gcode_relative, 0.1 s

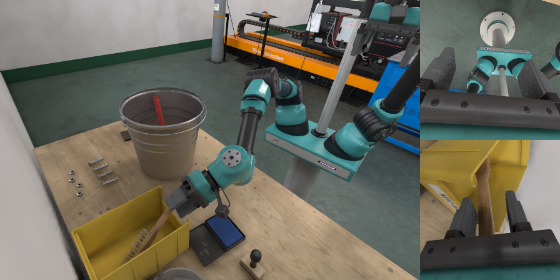R 949 -64 127, 82 -31 -47, 46 -12 88, 45. L 503 168 488, 0 0 -100, -9 -100 0, 94. Camera 1200 247 632, -62 -52 -59, -67 74 5

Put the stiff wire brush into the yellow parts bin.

T1 G91 G1 X-12.6 Y1.6 Z11.8 A-0.7 B0.8 C-1.2 S44.4
